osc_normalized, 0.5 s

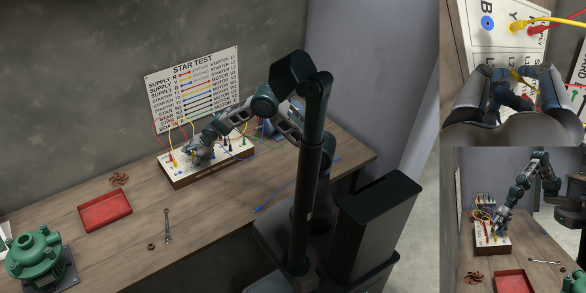R 635 181 846, 50 15 -85, 69 -67 28, 0, tips 0 -20 157, 28 0 158, 0 -24 98, -21 0 157. Base. Camera -532 624 2006, 67 -32 -67, -49 -87 -7

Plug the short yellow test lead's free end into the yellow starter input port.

[0.011, 0.012, 0.027, -0.124, 0.061, -0.014, 1.00, 0.000, 0.000, 0.000, 0.000, 0.000, 0.000, 0.000, 0.000, 0.000, -0.032, 0.000, 0.003, 0.000, 0.000, 0.000]
